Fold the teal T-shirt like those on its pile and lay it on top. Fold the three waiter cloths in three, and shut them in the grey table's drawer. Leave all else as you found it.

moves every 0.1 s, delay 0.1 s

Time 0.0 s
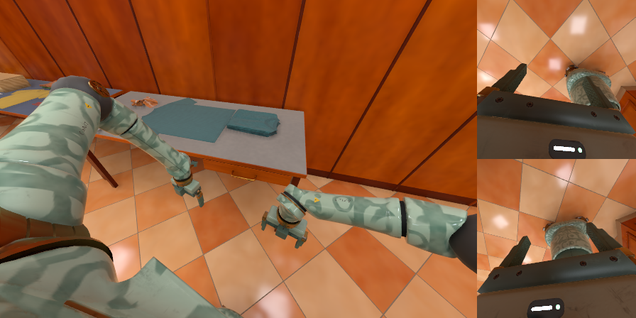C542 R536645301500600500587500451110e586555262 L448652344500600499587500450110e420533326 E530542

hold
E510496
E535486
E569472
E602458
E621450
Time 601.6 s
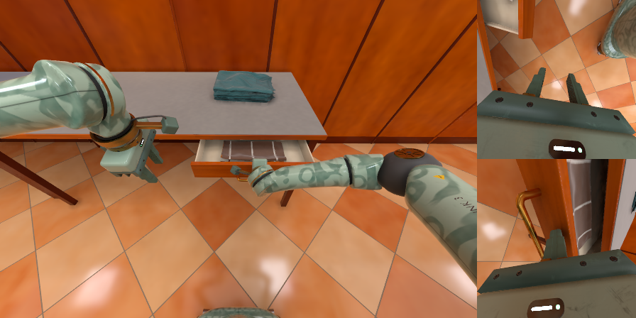C548 R518630348501569573500427569000e581561291 L448579305500598518500518402042e381532272 E500548

R498497527505500500500e490498504
R498497526505500500500e489497504
R498497525505500500500
R498497524505499501500
R497497522505499501500
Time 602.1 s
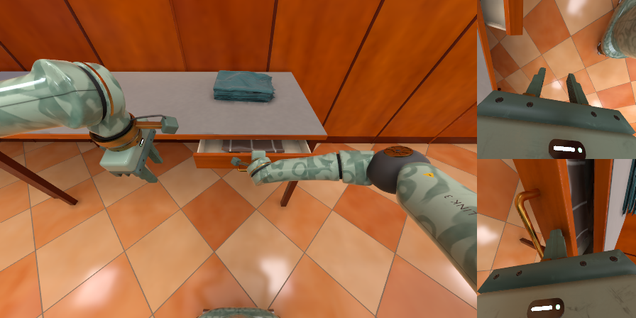C548 R518630361501564577500423564000e576561293 L448578305500598518500518402042e381532272 E500548

R497497522504500500500
R497497521504500500500
R497497519504500501500
R498497517504500501500
R498497516504499500500
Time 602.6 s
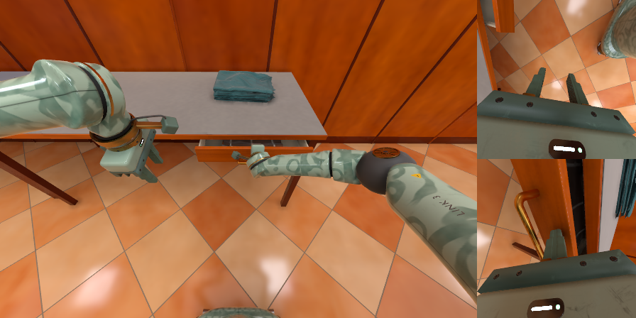C548 R518630371501559581501419559000e572563293 L448578305500598517500517402042e381532272 E500548

R497497515
R497497513503500500500
R497497508
hold
hold
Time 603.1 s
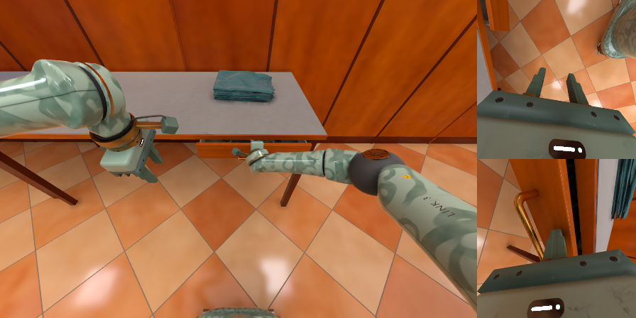C548 R518630375502557582500418557000e569563293 L448578305500598517500517402042e381532272 E500548

R497497504
R498497506502499501500
R498497508
R498497508
R498498509502500500500
R499498510
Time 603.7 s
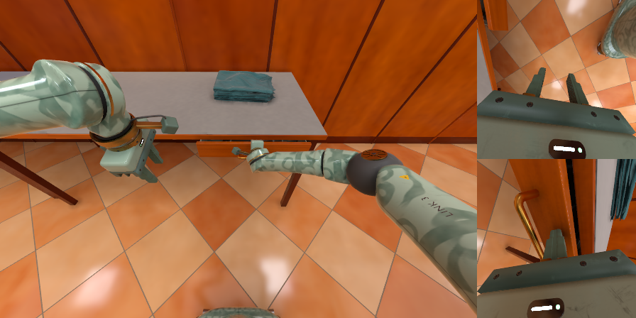C548 R518630378501556583500417556000e568564293 L448578305500598517500517402042e381532272 E500548

R499498510503500501500
R499498509e493498501
R499498507
R499498507501500500500
hold
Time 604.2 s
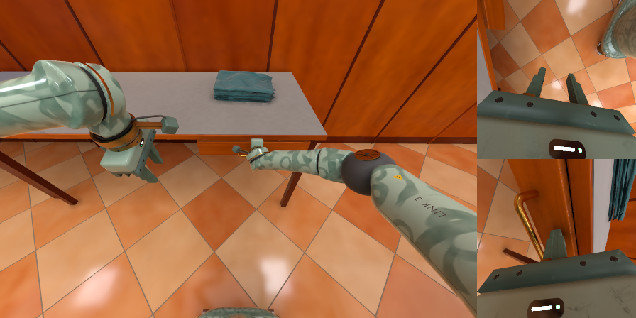C548 R518630381501554584501416554000e565564293 L448579305500598517500517402042e381532272 E500548

hold
hold
R499498504
R499498506
hold
hold
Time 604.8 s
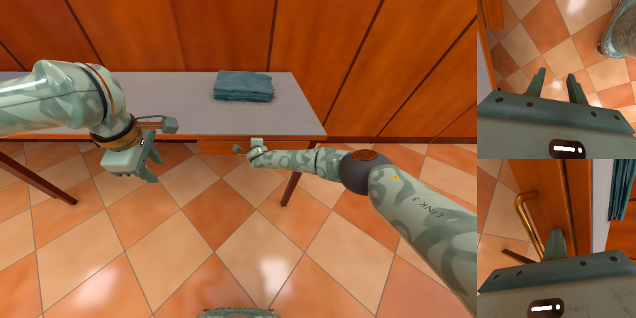C548 R518630382501554584501416554000e564564293 L448579305500598517500517402042e381532272 E500548

hold
R499498504
R499498506
hold
hold
hold
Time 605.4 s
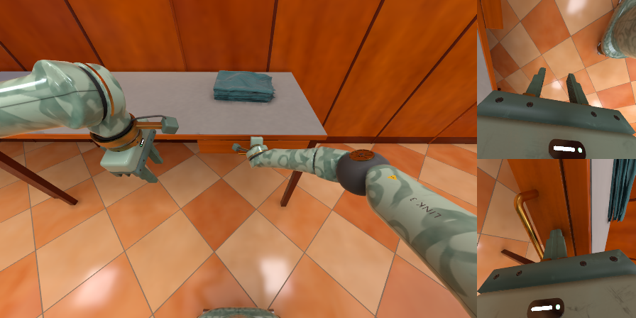C548 R518630383501554584501416554000e563564293 L448579305500598517500517402042e381532272 E500548

R499498505
R499498506
hold
R500498506
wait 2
R500495500
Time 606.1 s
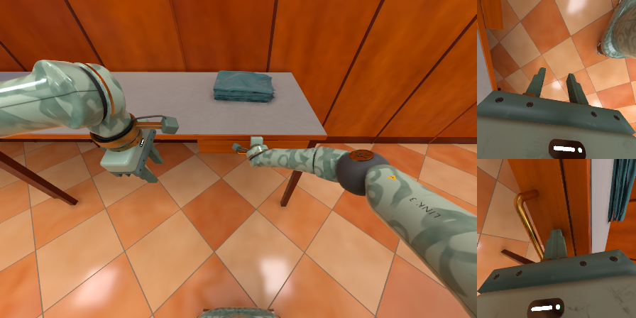C548 R518630384501554584500416554000e563564294 L448579305500598518500518402042e381532272 E500548

R500491493500500500510
R500488484499500500507
R501488478499500500505
R502487476498500500500
R503487475498500500504e521489500
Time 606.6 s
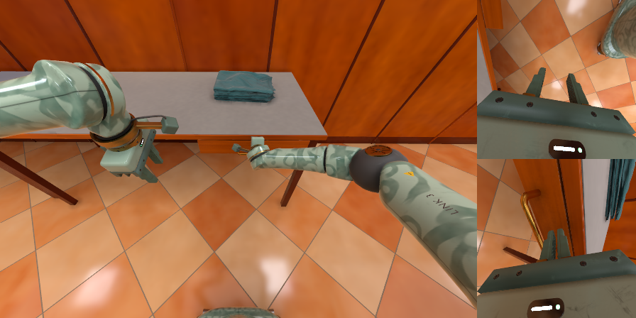C548 R519625376501556583500417556006e572561294 L448579305500598517500517402042e381532272 E500548

R503485474497500500500
R504485472497500501503
R505484471495500500500
R507483471494500500504
R509481470492500500500e521482498
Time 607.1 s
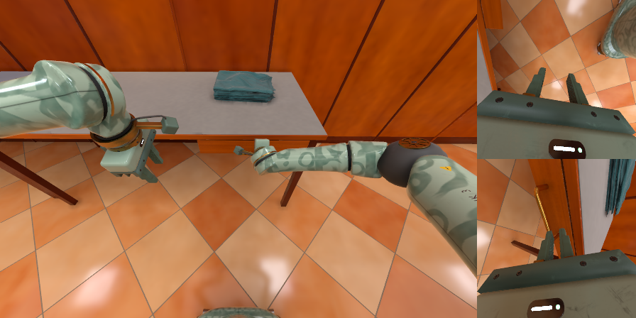C548 R521617361500561579500421561017e583555293 L448579305500598517500517402042e381532272 E500548

R511481469491500500504e521480497
R513481469491500500500e522480495
R516481469491500500505e523480493
R519480469490500500500
R521480469490500500504
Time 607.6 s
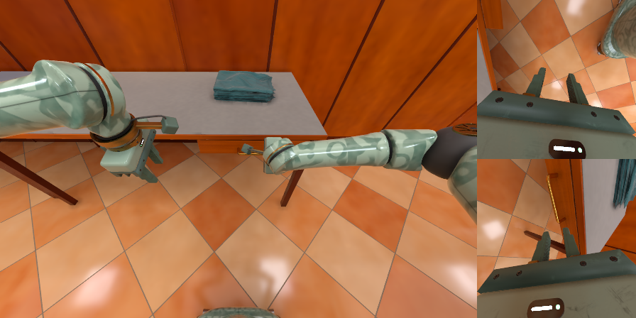C548 R528607346500573568500432573026e595544289 L448579305500598517500517402042e381532272 E500548

R523480469490500500500
R524481470490500500504
R526481471491501500500
R528482473491501500505
R529482475491500500500
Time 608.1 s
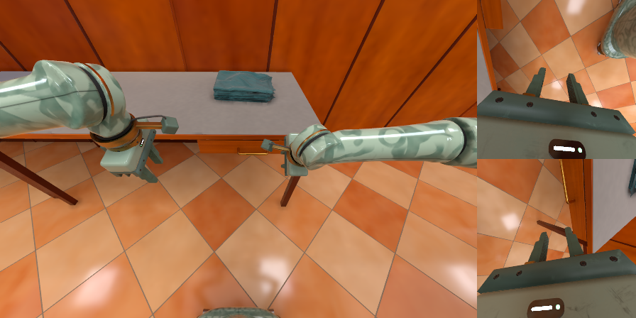C548 R541598331500583556501444583039e609535281 L448579305500598517500517402042e381532272 E500548

R529483476491500500503
R530484477491500499500
R529485479492500499504
R528486481493500500500
R527487483493500500500
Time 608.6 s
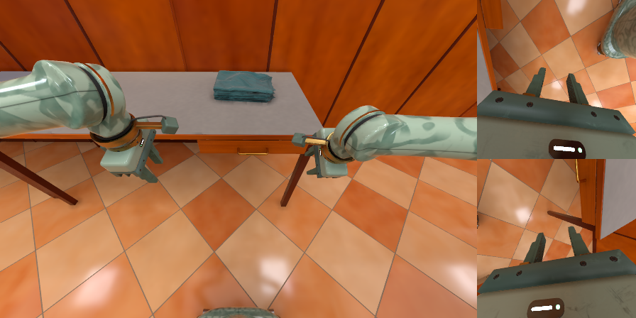C548 R556590320500590544501456590046e622530267 L448579305500598517500517402042e381532272 E500548

R526488485494500500500
R523489487494500500504
R521490489495500500500
R518492491496500500500
R511495495
